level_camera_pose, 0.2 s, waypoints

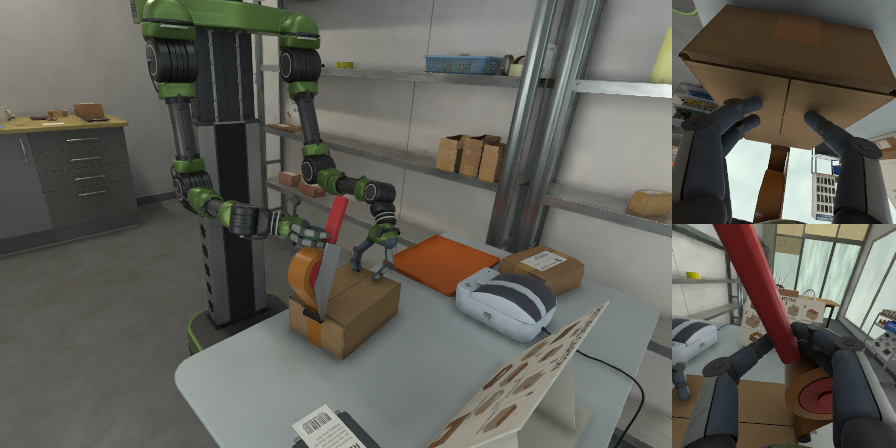R -6 383 818, 78 -4 -63, -62 -23 -75, 16, tips 0 -16 145, 12 14 145, -12 20 146. L 110 542 948, -40 84 -37, 78 9 -62, 46, tips 0 31 144, 12 -31 145, -12 -34 147. Base. Camera 666, 1 39 92, 100 -4 0
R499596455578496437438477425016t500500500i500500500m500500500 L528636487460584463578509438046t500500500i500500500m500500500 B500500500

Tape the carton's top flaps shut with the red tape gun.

R501594458578496438439475425001t500528486i500476488m500471487 L527637487460584464578510438052t500504501i500497501
